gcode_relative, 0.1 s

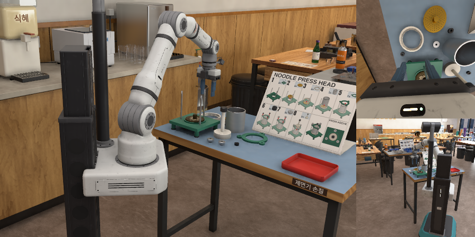R 408 479 149, 0 0 -100, 67 -74 0, 51. Base. Camera 49 -1415 656, 11 94 -32, 99 -11 3

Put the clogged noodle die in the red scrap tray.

G91 G1 X-8.2 Y-12.2 Z16.5 A0.0 B0.0 C0.0 S36.2
